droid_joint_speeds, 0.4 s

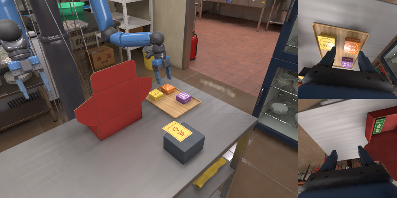R joints 8 -3 133 4 -107 -6, 453 -256 248, 41 0 -91, 0 100 0, 65. L joints 20 5 96 5 -86 -20, 499 347 85, 26 0 -97, 1 100 0, 68. Torso joints 774. Base. Camera 1197 -325 635, -64 51 -58, 64 77 -3

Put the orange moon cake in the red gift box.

[0.00, 0.00, 0.00, 0.00, 0.00, 0.00, 0.31, 0.09, 0.03, -0.08, 0.02, 0.04, -0.09, 0.27, 0.000, 0.000, 0.000, 0.000]
